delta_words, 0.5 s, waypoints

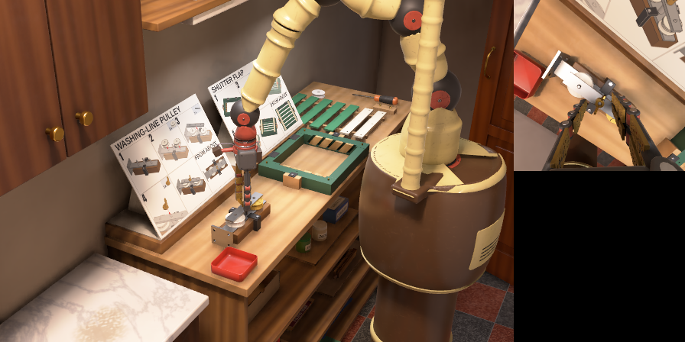R -25 1054 1726, 0 100 0, -18 0 98, 52. Base. Camera 1148, 0 49 87, 100 -1 0

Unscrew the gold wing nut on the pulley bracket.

R left 1 cw 5 close 52
